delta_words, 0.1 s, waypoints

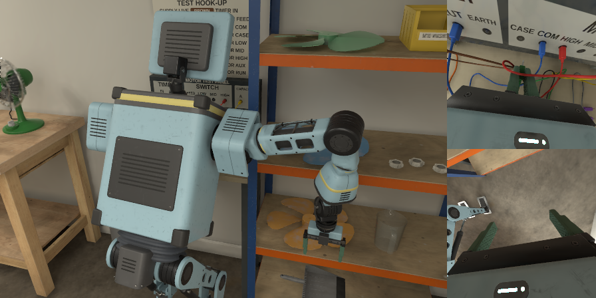R 330 898 965, 1 100 -1, 93 -1 -37, 110. L -187 675 1650, 24 74 63, 94 -1 -34, 11. Base. Camera 1611, -1 44 90, 100 3 0

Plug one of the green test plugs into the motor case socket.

R right 0 tipaway 0 L right 7 down 6 away 28 ccw 3 close 11 B500500500
